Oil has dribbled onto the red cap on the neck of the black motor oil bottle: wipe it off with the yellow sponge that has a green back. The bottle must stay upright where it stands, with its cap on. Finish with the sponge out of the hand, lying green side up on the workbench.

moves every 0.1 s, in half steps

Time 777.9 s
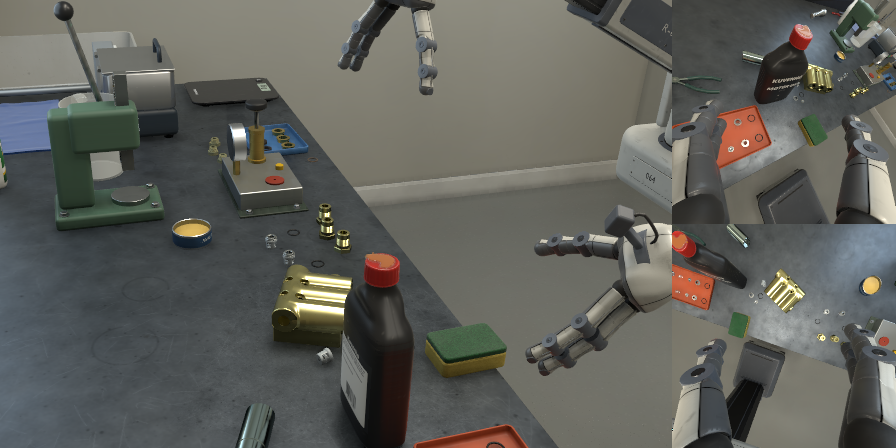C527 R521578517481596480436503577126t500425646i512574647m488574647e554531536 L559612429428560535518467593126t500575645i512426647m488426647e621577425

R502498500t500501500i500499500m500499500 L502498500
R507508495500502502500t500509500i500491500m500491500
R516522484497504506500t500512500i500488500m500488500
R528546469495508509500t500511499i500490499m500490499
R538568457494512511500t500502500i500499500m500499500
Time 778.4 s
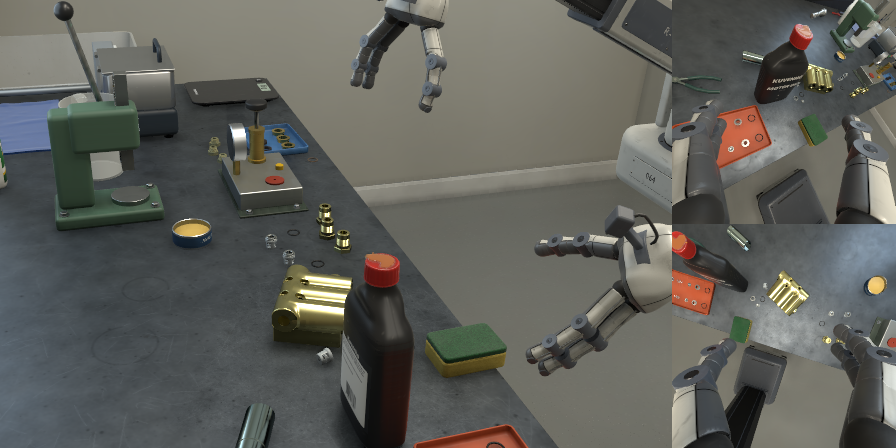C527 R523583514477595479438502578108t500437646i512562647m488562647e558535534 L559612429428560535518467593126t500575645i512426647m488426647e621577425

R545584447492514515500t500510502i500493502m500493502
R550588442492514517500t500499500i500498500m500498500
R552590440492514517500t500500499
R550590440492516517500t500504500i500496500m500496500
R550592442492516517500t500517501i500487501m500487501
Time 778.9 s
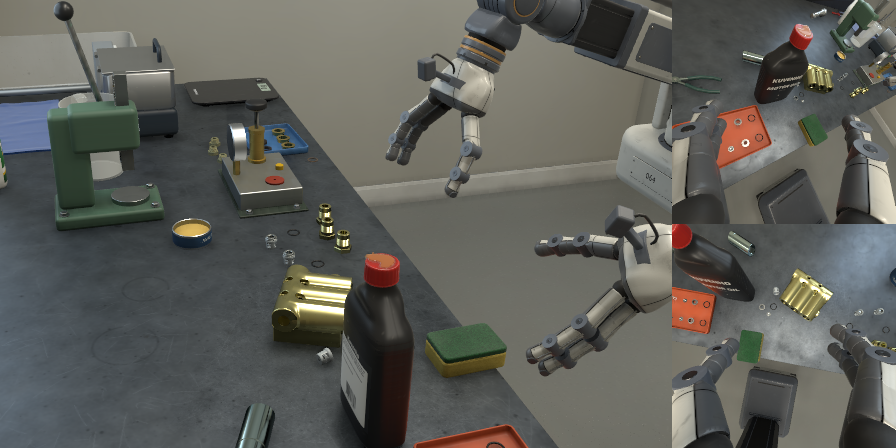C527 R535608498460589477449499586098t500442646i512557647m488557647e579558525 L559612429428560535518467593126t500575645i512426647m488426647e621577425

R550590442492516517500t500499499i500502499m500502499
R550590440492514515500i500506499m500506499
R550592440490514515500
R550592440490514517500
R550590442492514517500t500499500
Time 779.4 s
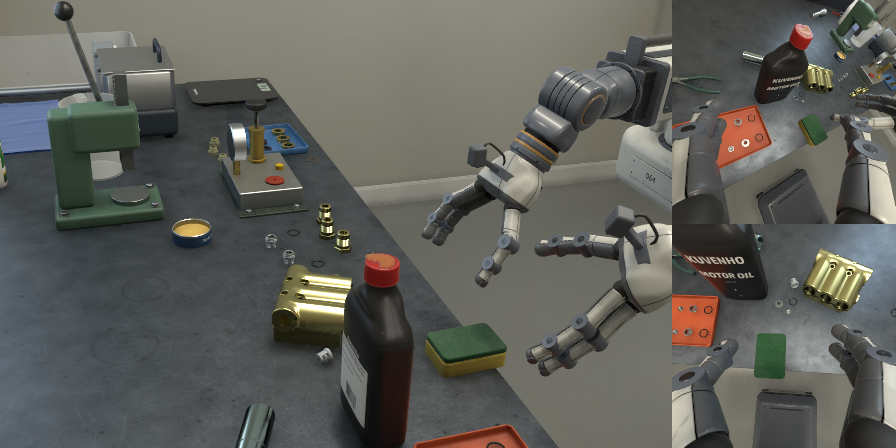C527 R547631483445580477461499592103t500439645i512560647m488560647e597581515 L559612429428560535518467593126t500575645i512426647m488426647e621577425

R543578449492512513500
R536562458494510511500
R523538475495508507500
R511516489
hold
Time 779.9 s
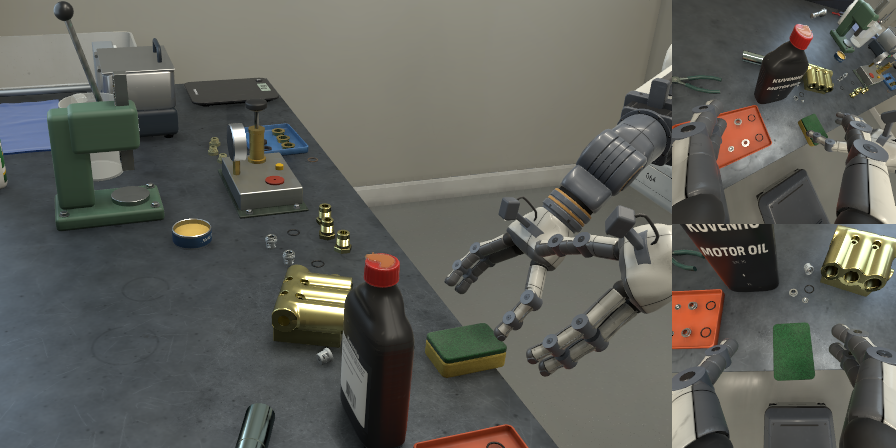C527 R553643475437575478468500595104t500439645i512560647m488560647e607595508 L559612429428560535518467593126t500575645i512426647m488426647e621577425

hold
hold
hold
hold
R502496502
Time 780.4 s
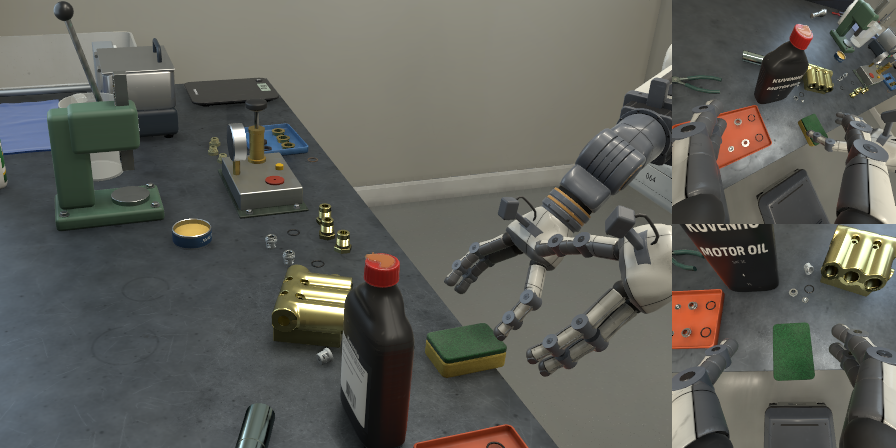C527 R553643475438575478467500595104t500439645i512560647m488560647e607595508 L559612429428560535518467593126t500575645i512426647m488426647e621577425

R501496504
hold
hold
hold
R501522508t500506500i500495500m500495500
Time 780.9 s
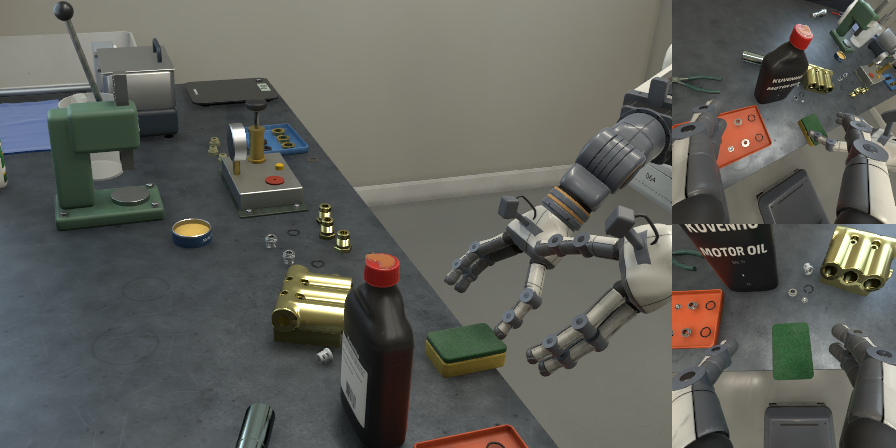C527 R553643476438575478467500595104t500439645i512560647m488560647e607594508 L559612429428560535518467593126t500575645i512426647m488426647e621577425

R498546514t500513500i500488500m500488500
R496564514
R493568509i500488500m500488500
R494560503t500504500i500488500m500488500
R494546501t500504500i500488500m500488500
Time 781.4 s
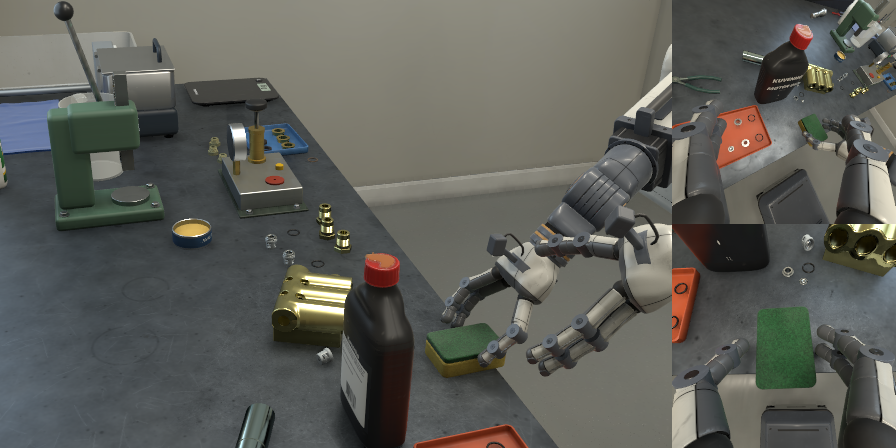C527 R551658478438575478467500595073t500452645i512542647m488542647e606606509 L559612429428560535518467593126t500575645i512426647m488426647e621577425

R496524499t500506500i500488500m500488500
Rt500508500i500495500m500495500
Rt500509500i500495500m500495500
Rt500512500i500496500m500495500
Rt500502500m500496500
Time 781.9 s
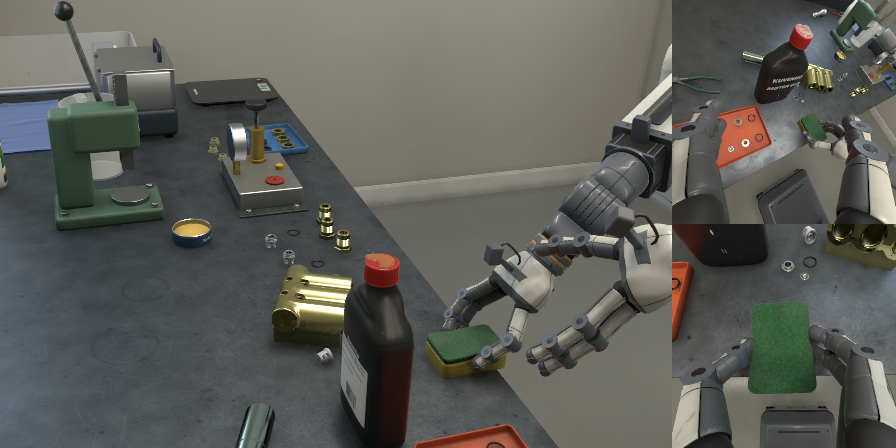C527 R551660478438575478467500595055t500462646i512534647m488534647e605608509 L559612429428560535518467593126t500575645i512426647m488426647e621577425

Rt500505499i500493499m500493499
Rt500508498i500490498m500490498
hold
Rt500509499i500493499m500492499
Rt500508499i500494499m500492499
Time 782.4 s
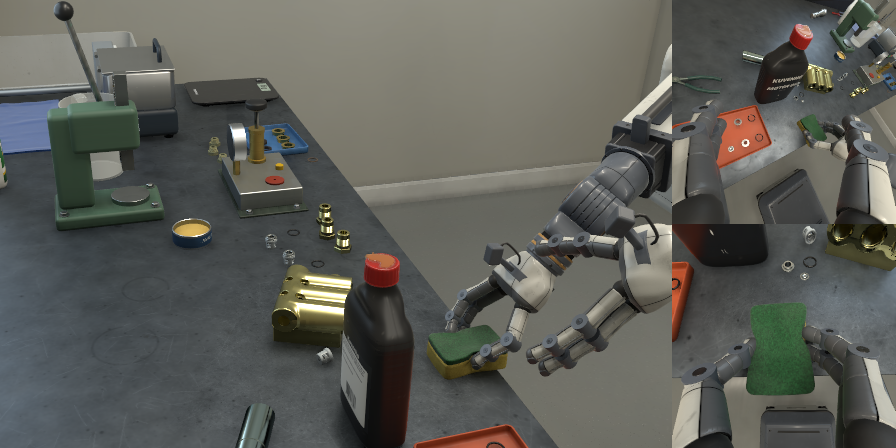C527 R551660478438575478467500595046t500465645i512527646m488528646e605608509 L559612429428560535518467593126t500575645i512426647m488426647e621577425

Rt500508499i500494499
R502496502t500508499i500494499m500493499
R502480500t500506499
R500460500500498500500t500505500i500496500m500495500
R498430500500494500500t500503500i500498500m500496500
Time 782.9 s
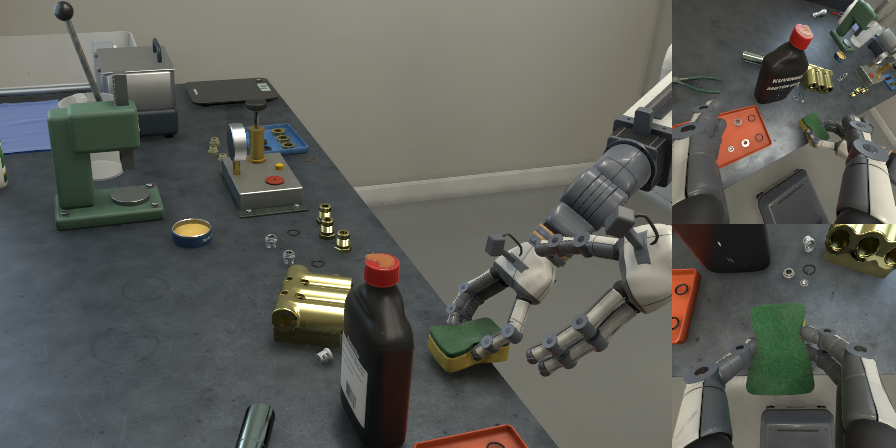C527 R551655478438575478467500594043t500466645i512525646m488527647e605606509 L559612429428560535518467593126t500575645i512426647m488426647e621577425

R496408499500490500500t500502500m500497500
R494392497500484502500i500498500
R491386493500478502500t500502500i500499500m500497499
R487386490500470502500
R483390490498464502500
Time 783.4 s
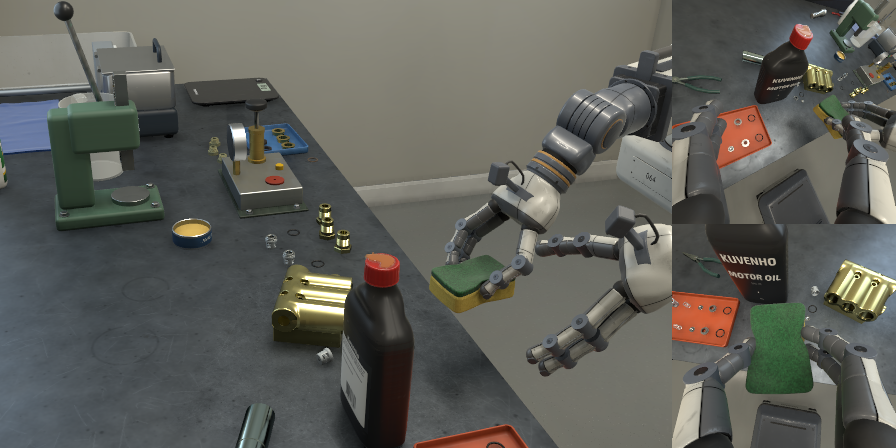C527 R549629475443575467450500586047t500464646i512527647m488528647e602586513 L559612429428560535518467593126t500575645i512426647m488426647e621577425

R481400489498462502500m500498500
R481406489498460502500m500497499
R481410488499460504500t500504499
R481412488498460504500m500496499
R483416488498462502500t500505499i500496499m500495499
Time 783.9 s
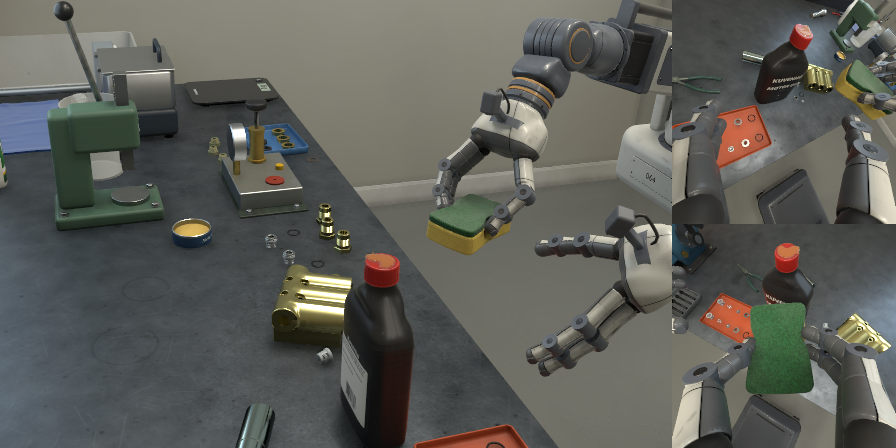C527 R544606472457573448423500564047t500463646i512527647m488528647e592568517 L559612429428560535518467593126t500575645i512426647m488426647e621577425

R485422490498464502500t500507499i500495499m500494499
R487438492500472502500
R491456495500480502500
R496474498t500505499i500497499m500496499
R500488500500496500500t500504499
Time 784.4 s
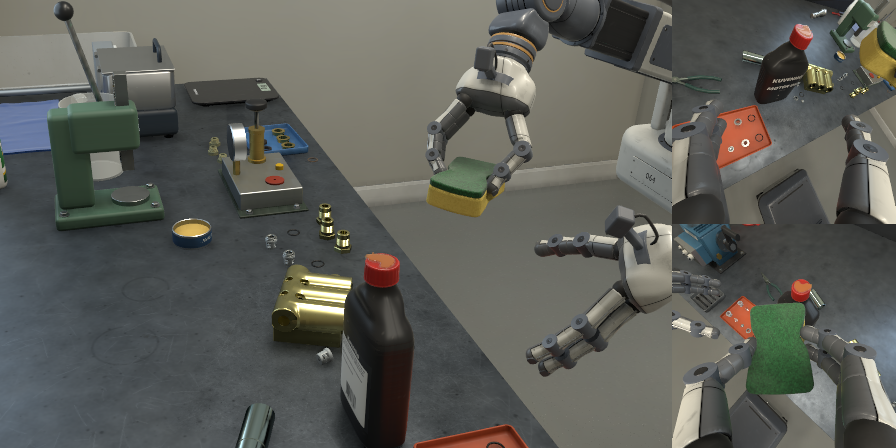C527 R542595470466573441413500549045t500465645i512526646m488527647e583558519 L559612429428560535518467593126t500575645i512426647m488426647e621577425

Rt500503500i500498500m500497500
Ri500499500
Rt500503500
R496498498m500497499
R483500488
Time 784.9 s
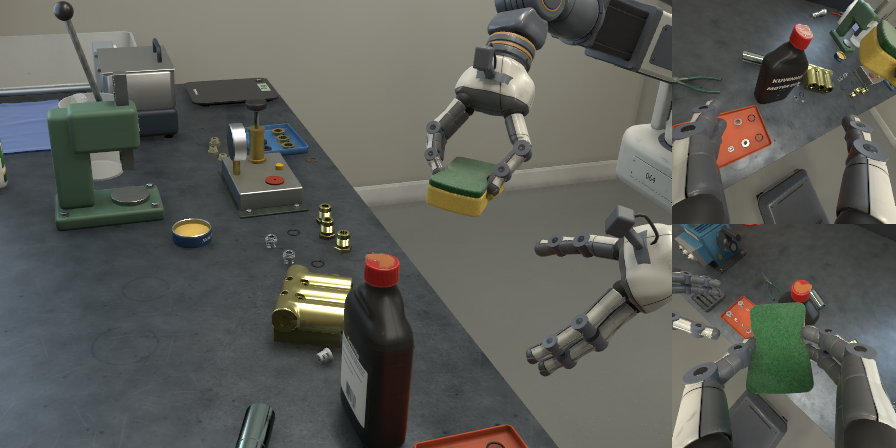C527 R541595469466573441413500549047t500463646i512527647m488528647e582557519 L559612429428560535518467593126t500575645i512426647m488426647e621577425

R465502475m500496499
R445502461t500505499i500497499
R430502451t500506499i500496499m500495499
R421504443
R422508446
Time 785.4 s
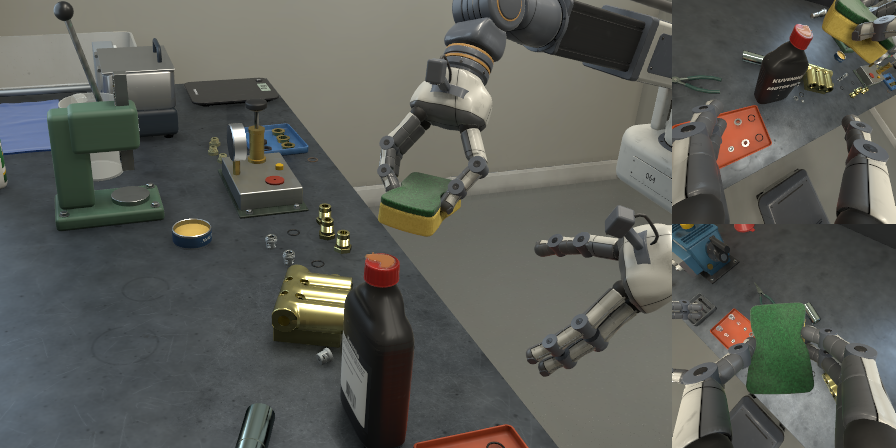C527 R525596457467573441413500549046t500464646i512526647m488528647e568557509 L559612429428560535518467593126t500575645i512426647m488426647e621577425

R434518453
R450524463t500504499m500496499 L502496502
R469532478i500497499
R484528486t500504500i500498500
R497516490i500497500
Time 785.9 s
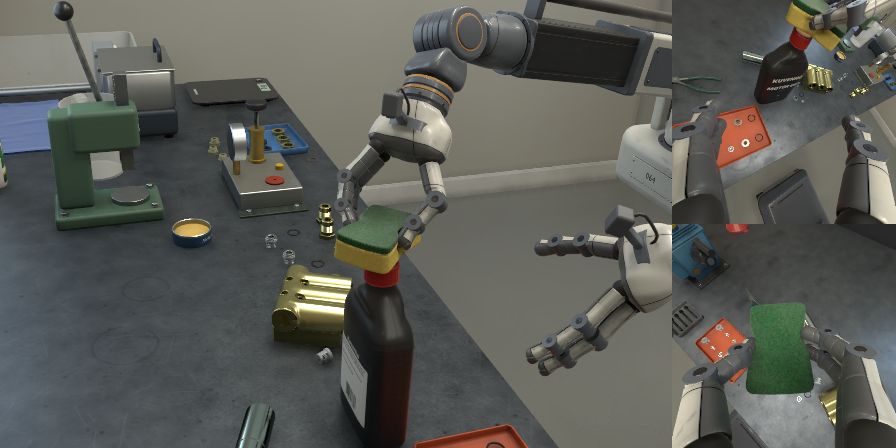C527 R515603450467573441413500549047t500464646i512527647m488528647e556562500 L559612429428560535518467593126t500575645i512426647m488426647e621577425

R506504485t500506499m500495499
R511498477i500496499
R512496473t500505499i500497499m500496499
R509496477t500503499
R506496487t500503500i500498500m500497500
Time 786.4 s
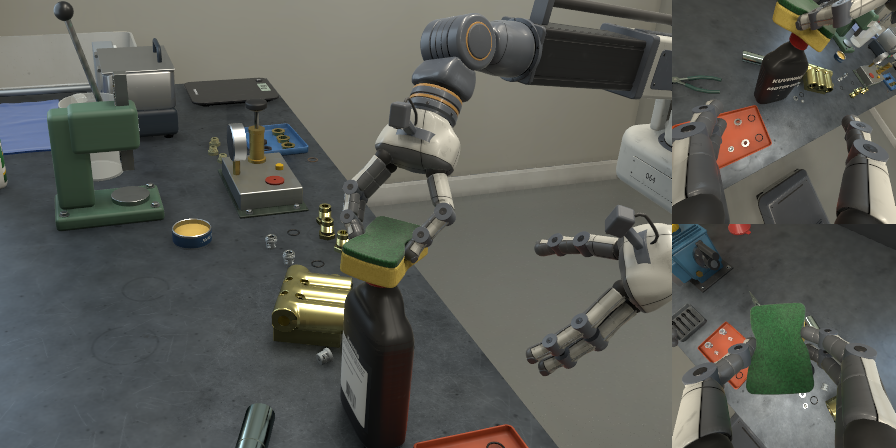C527 R517604444467573441413500549046t500464645i512526647m488528647e557563495 L559612429428560535518467593126t500575645i512426647m488426647e621577425

R502498500t500503500
R498498514t500505499i500497499m500496499
R494498528
R492498531t500505500
R492496527
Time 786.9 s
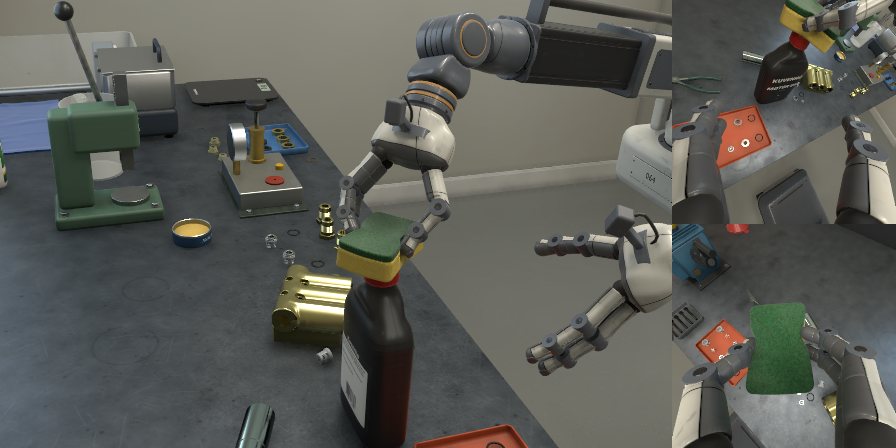C527 R516604448466573441413500549046t500464646i512526646m488528647e557563498 L559612429428560535518467593126t500575645i512426647m488426647e621577425

R496496518t500505500
R501498504
R507498489
R511498477t500504500i500498500
R512498471
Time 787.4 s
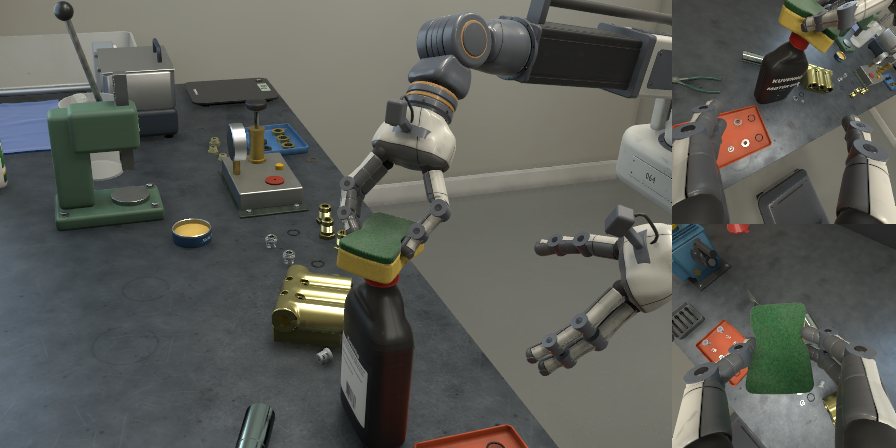C527 R516604447467573441413500549046t500464646i512527647m488528647e557563498 L559612429428560535518467593126t500575645i512426647m488426647e621577425

R509498477m500497500
R506498485t500503499
R502498500
R498496514i500498499
R494496528t500504499i500497499m500496499
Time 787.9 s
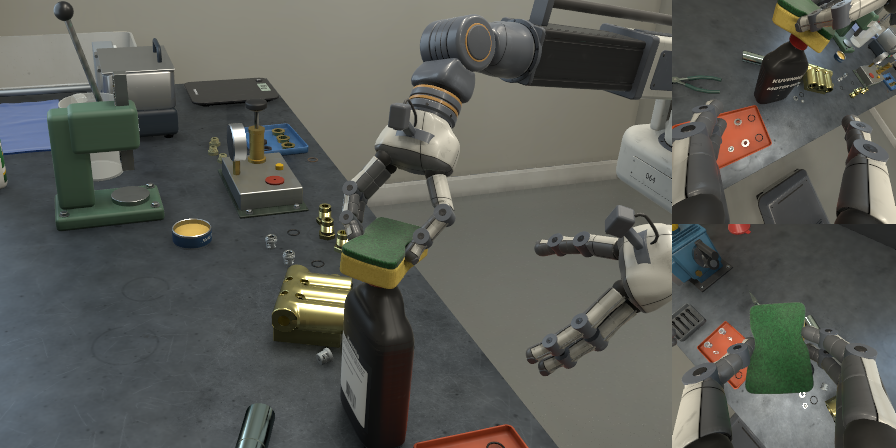C527 R517604445466573441413500549048t500463646i512527647m488528647e557563496 L559612429428560535518467593126t500575645i512426647m488426647e621577425

R492496531t500507499i500496499m500495499
R494498528t500509499i500494499m500493498
R498498518
R502496498t500506499i500496499m500494499
R506488487t500504499m500496499
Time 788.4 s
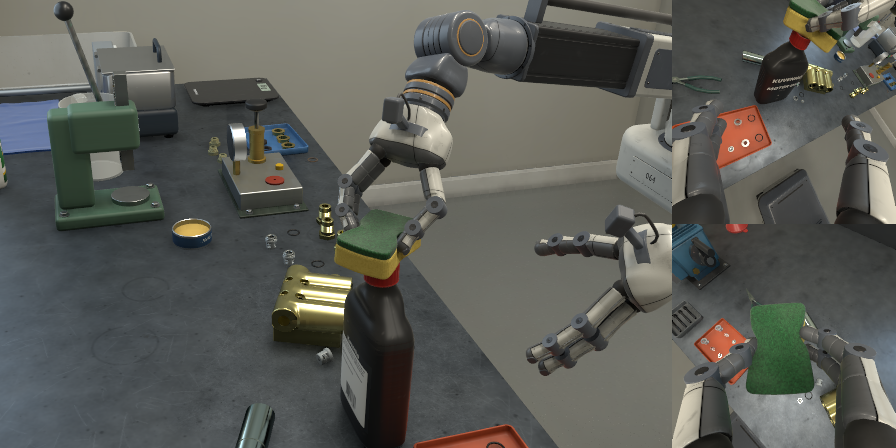C527 R516604449467573441413500549044t500465645i512525646m488527647e556563500 L559612429428560535518467593126t500575645i512426647m488426647e621577425

R508470487t500503500i500498500m500497500
R514458500t500503500i500499500
R535456525t500503500m500498500
R557466546t500503499
R573478562
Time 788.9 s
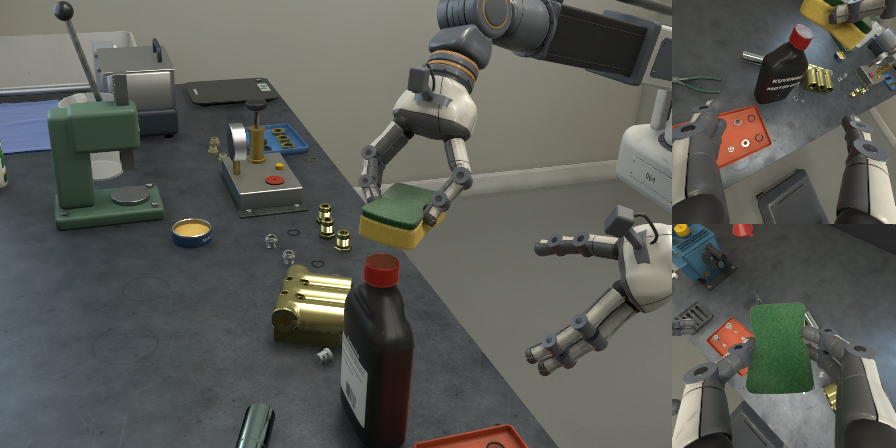C527 R524596453466573441413500549047t500463646i512527647m488528647e562557502 L559612429428560535518467593126t500575645i512426647m488426647e621577425

R578490569
R578494569
R573494562t500505500m500496499
R558494550t500506499i500496499m500495498
R542496536
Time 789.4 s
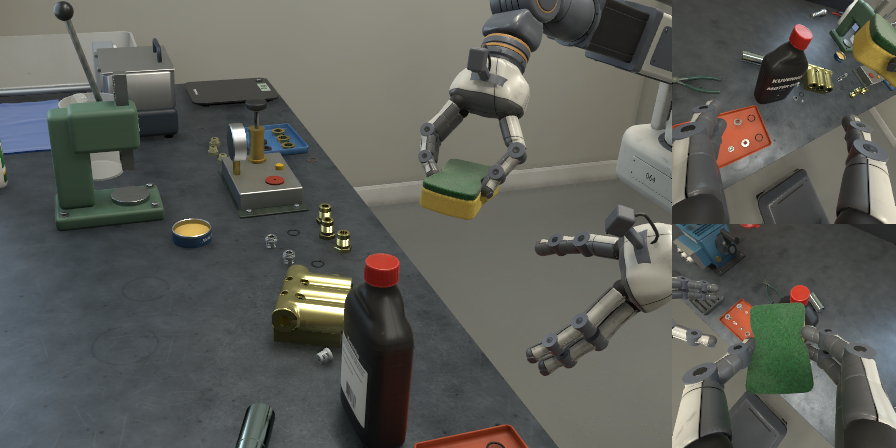C527 R540594468466573440413500549046t500464645i512526647m488528647e580557517 L559612429428560535518467593126t500575645i512426647m488426647e621577425

R522498519m500496499
Rt500505500
Ri500497500
hold
Rt500504500i500498500m500497500
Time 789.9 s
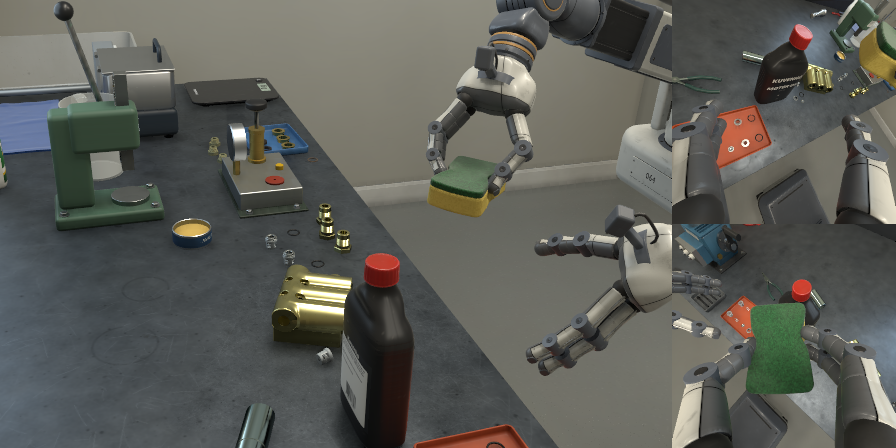C527 R542595469466573441413500549046t500464646i512526647m488528647e582557519 L559612429428560535518467593126t500575645i512426647m488426647e621577425

R501508504500504500500t500503499
R503524506500512500500i500498499
R505546509500522500500m500497499
R507566511500532498500
R507580511500538498500t500506500i500496500m500495499
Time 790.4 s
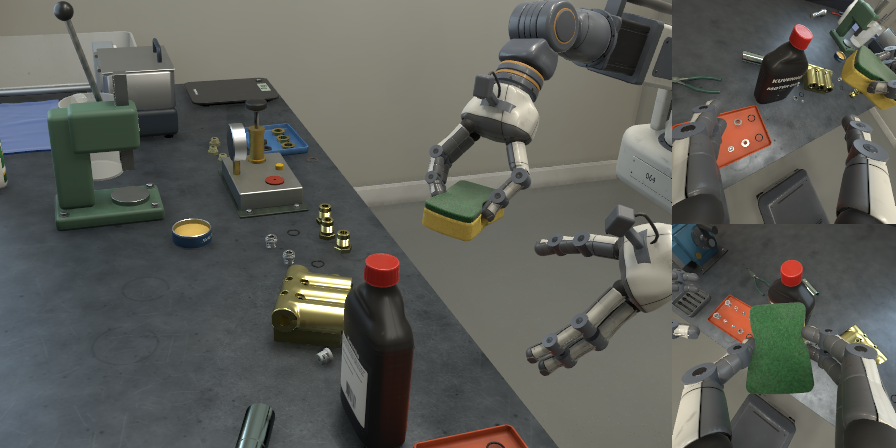C527 R542603471459573446420500560048t500463645i512527647m488529647e587564518 L559612429428560535518467593126t500575645i512426647m488426647e621577425

R506584513500540498500t500508499i500495499m500493499
R506588513502542498500t500509499i500494499m500492499
R506590513502542498500t500507499i500495499m500494499
R507596511502540498500t500504499i500497499m500496499
R507604511500538498500
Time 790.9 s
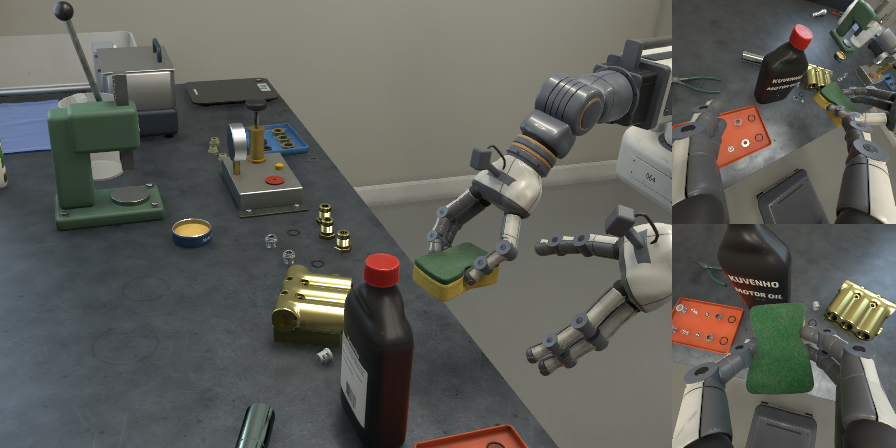C527 R543629474443575466449500586044t500465645i512525647m488527647e596582513 L559612429428560535518467593126t500575645i512426647m488426647e621577425

R507610511500534498500i500498499m500497499
R505610509500528498500t500503500
R503602504502520500500i500499500m500497499
R501590504502514500500t500503500
R502570502
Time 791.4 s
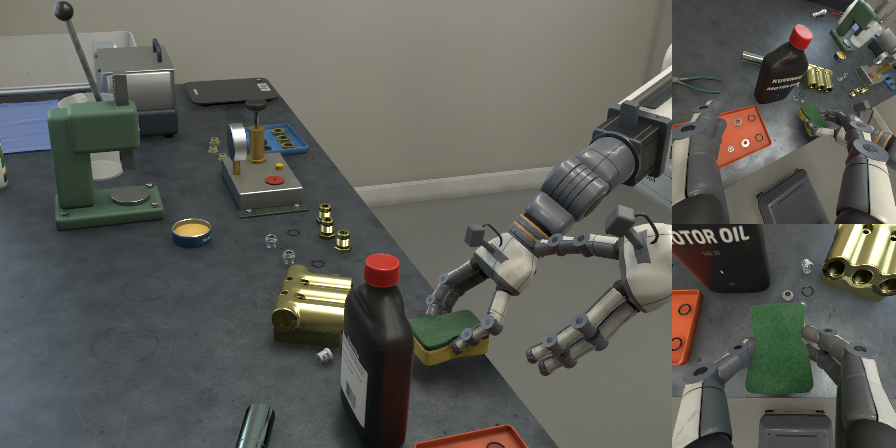C527 R543655476438575478467500594047t500463646i512527647m488528647e599603507 L559612429428560535518467593126t500575645i512426647m488426647e621577425

R502550502i500497499
R502526502t500505499
R502510502m500496499
Rt500506499
hold
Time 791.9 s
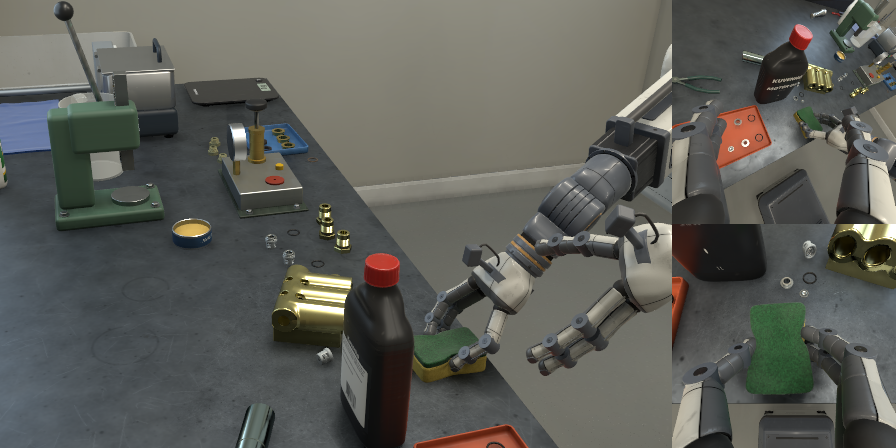C527 R544660476438575478467500594046t500464645i512526646m488528647e599608507 L559612429428560535518467593126t500575645i512426647m488426647e621577425

hold
Rt500504500i500498500m500497500
Rt500497501i500507501m500506501
Rt500486501i500521501m500519501
Rt500482499i500526499m500525499
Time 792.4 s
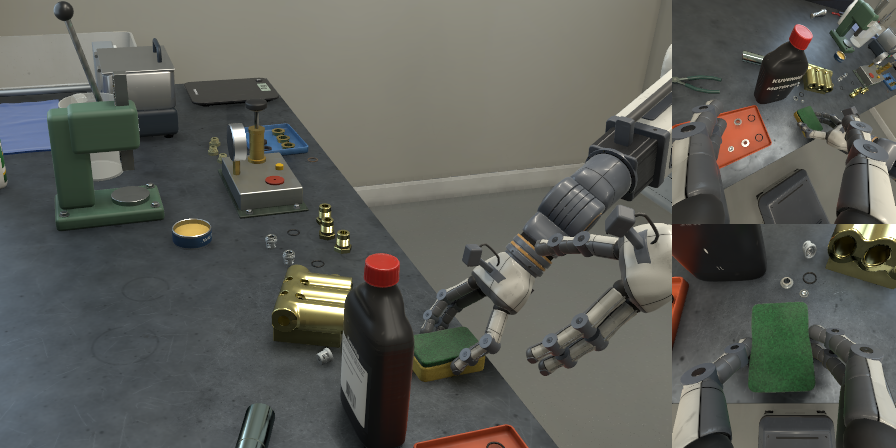C527 R544660476438575478467500594067t500455647i512539648m488540648e599608507 L559612429428560535518467593126t500575645i512426647m488426647e621577425

Rt500484499i500521499m500521499
Rt500492499m500511499
Rm500504499
Ri500501500
hold
